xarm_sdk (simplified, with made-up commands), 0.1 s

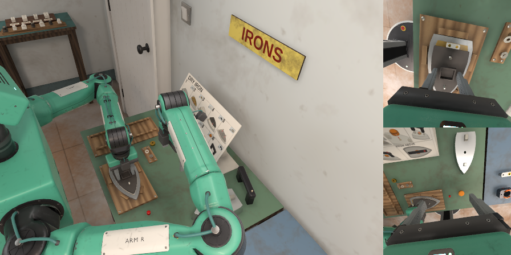R 490 -105 264, 0 0 -100, 0 -100 0, 110. L 367 79 40, 1 1 -100, 100 -4 1, 50. Base. Camera 201 -642 936, 41 62 -67, 85 -52 4
right.set_servo_cartesian([489.8, -105.4, 264.3, 180.0, 0.1, 0.0])
right.set_gripper_position(850)
left.set_servo_cartesian([366.6, 79.3, 40.3, 179.4, -0.6, 87.5])
left.set_gripper_position(383)
base.move(0.0, 0.0, 0.0)

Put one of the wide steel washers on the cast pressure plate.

right.set_servo_cartesian([489.9, -105.3, 264.3, 180.0, 0.0, 0.0])
left.set_servo_cartesian([367.8, 80.3, 57.5, 179.3, -0.5, 87.5])
